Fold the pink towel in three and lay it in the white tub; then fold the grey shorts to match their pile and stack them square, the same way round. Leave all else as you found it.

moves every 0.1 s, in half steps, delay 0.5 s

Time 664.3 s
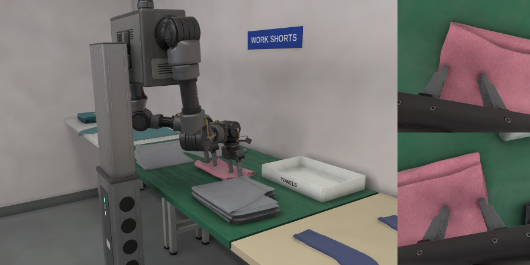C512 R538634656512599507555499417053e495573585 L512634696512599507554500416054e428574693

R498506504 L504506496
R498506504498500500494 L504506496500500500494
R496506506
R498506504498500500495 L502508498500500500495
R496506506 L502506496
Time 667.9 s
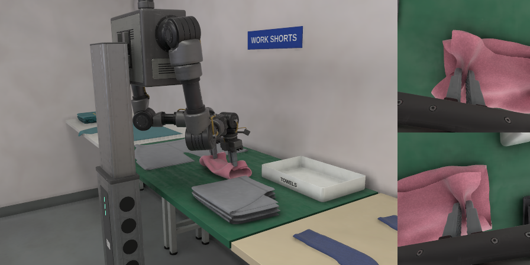C512 R537623660511599507554500416010e501572586 L516623693512599507554499416009e432573696

R522474507500504498500 L519474513502502500500
R520478507500502498500 L517478513504502500500
R518480505500502498500 L517482513
R514484505500502498500 L513486511
hold
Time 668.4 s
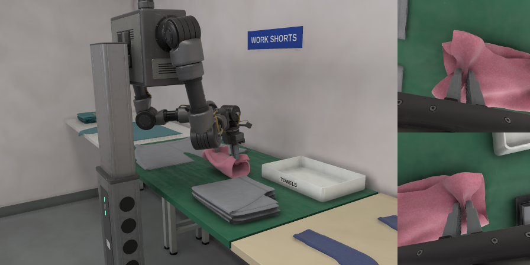C512 R540616661513599508552500415010e506571587 L519615695514599507552499414009e435572697

L502496506
hold
hold
hold
R504500498
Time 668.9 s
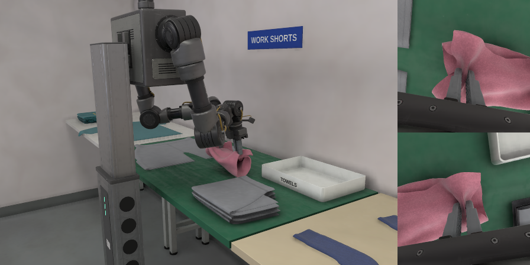C512 R543612663514599508551500414010e509571588 L523611697514599508551500414009e440572698

R508498500 L502498504502500500500
R514494505500502498500 L508494508502500498500
R520488509 L515490515
R525484511 L523486517502500498500
R531482514500500496500 L529482520
R535480518502500496500 L533478522502500498500
R537478520502500496500 L535478524502500498500
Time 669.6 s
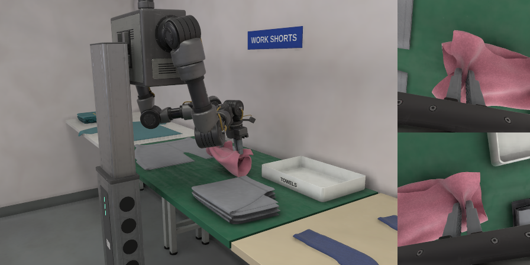C512 R544611663514599508551500414010e509570589 L524611697515599509551500414009e440571698

R537476520502502496500 L535478524504500498500
R539476520 L535476524504500496500
R539476520500502496500 L535476524
R537478520500500496500 L533478522502500498500
R533478518 L531480522502500498500
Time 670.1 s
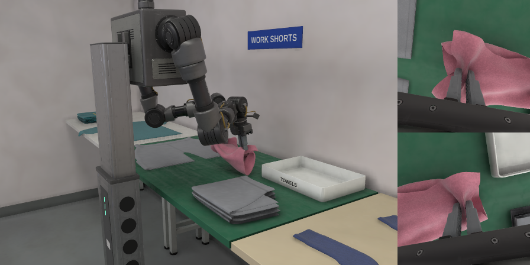C512 R551607667516598510551500414010e512569594 L531607701516598509551500414009e446570699

R529482514502500498500 L527482520
R523484511502502498500 L521486515502500498500
R518490509 L515488511
hold
L502498504502500500500
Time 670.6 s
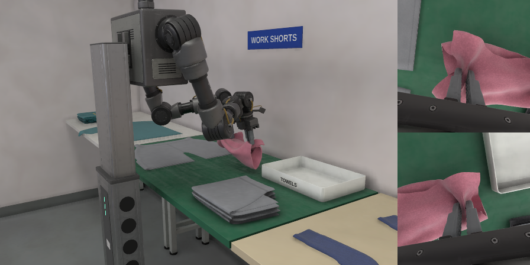C512 R559602672519598510551500414010e517566600 L539602706519598511551500414009e454567700

hold
R500498498
hold
hold
hold
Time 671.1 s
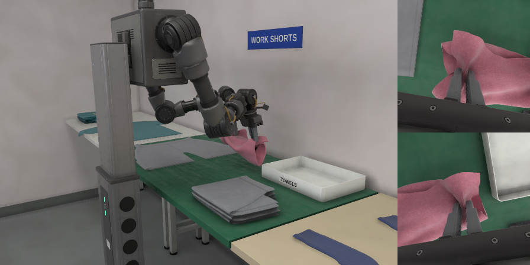C512 R563600675519597511550500413010e518565602 L543600708520597511551500414009e457566701

B500500497
B502500487
B504500471
R504500496 L502498500 B506500454
R506502494 L504500498 B508500441
R504500492 B509499432
B510499429
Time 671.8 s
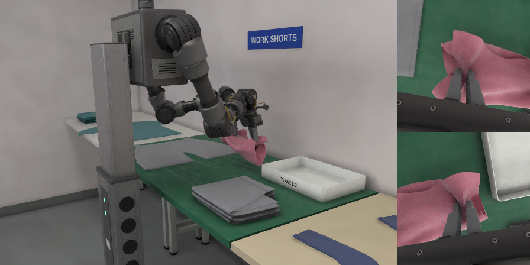C512 R563599674519597511550500413010e518565602 L543600708520597511550500414009e457566701

L500498500 B509499432
L498498502 B508500439
B506500451
B505500466
R500500500 L498500506 B503500483
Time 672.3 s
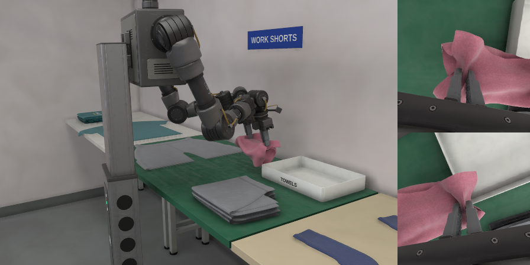C512 R575600647521597507530500405010e515565587 L563600684522597507530500405009e478566697

R500500502
L498500508
R500498502
hold
hold
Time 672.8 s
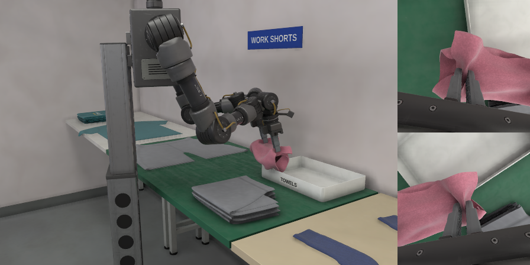C512 R580600626522597504514501401010e511565577 L574599665523597504515500401009e492566691

R500500498500500500500 L500500498500500500500
R500500500 L500500500
hold
hold
hold
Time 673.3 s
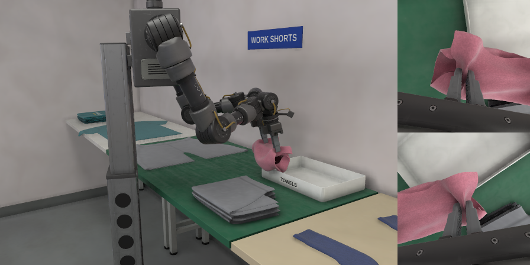C512 R580599627522597504515500401010e511565577 L574599666523597503515500401009e492566691

hold
hold
hold
Le497502490
hold
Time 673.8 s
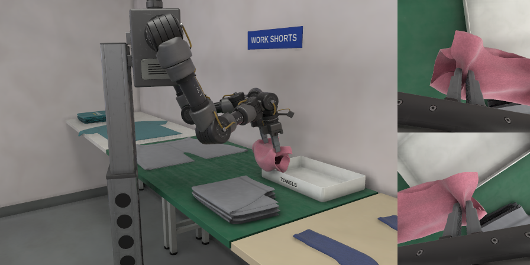C512 R580600628522597504515500401010e511565577 L574600666523597503516500401009e491566691

Le495502484
hold
Le499498480
R502500498 L500500500
R510500495500498500500 L506500496500498502500
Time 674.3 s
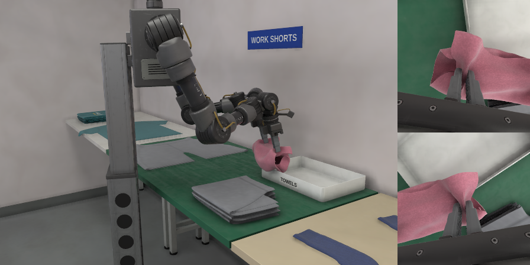C512 R580600628522597504515500401010e511565577 L574599666523597503516500401009e491566690

R523500489500494500500 L515500491500494502500
R533500486498492500500 L521500487500492502500
R539500484498492500500 L525502483502492500500
R543502482498490500500 L529500482502490500500
R549502481500488500500 L533500480500488500500
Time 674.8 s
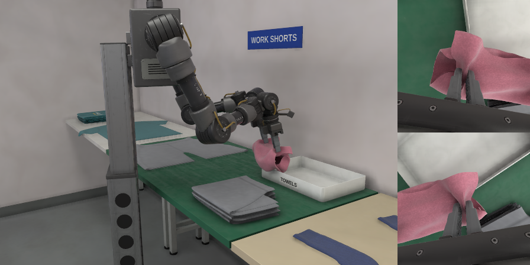C512 R580600627522597504516501401010e511565577 L574600666523597503516500401009e491566687

R553500479500488498500 L535500476500488500500
R555500477500488498500 L537502474500486500500
R557502477500486498500 L537502474500486500500
R559502477500486500500 L539500474500484500500
R559502475498486500500 L540500472500484498500
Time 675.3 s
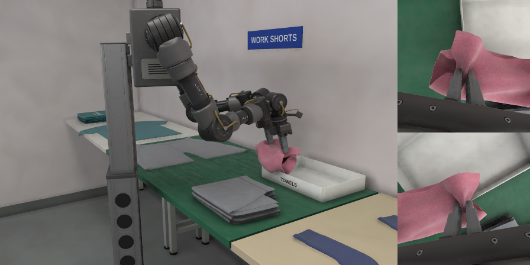C512 R590600624521598506524500403010e514563581 L581600662522598505524500403009e498562686

R559500477498486498500 L540500472502484500500
R557500477500486498500 L540502472502486500500
R555500479500486498500 L540500472500486500500
R551500481500486500500 L535502476500486500500
R549500483498488500500 L533500476500486500500
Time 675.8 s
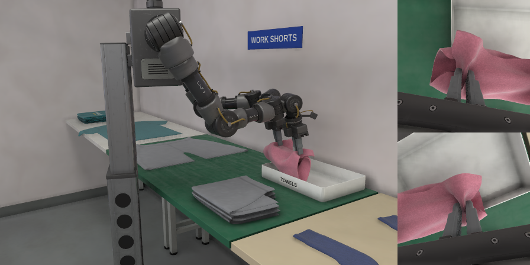C512 R604601618520598508535501406010e521558585 L590600655521597508535500406009e508556683

R545500482500488498500 L529500480500488500500e537460480
R539500484500490498500 L527500479500490498500
R533500486500492498500 L523500483500490500500
R525498489498494500500 L517500487500492500500
R514498493
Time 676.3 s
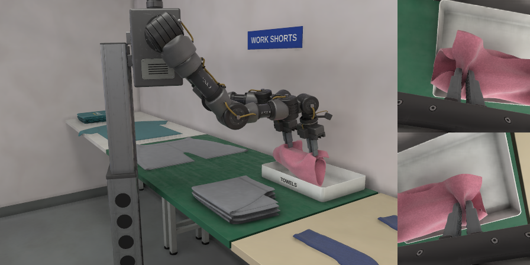C512 R617601614519598511545501411010e531550586 L599601648520598510545500411009e518547677

hold
hold
L498500502
hold
hold
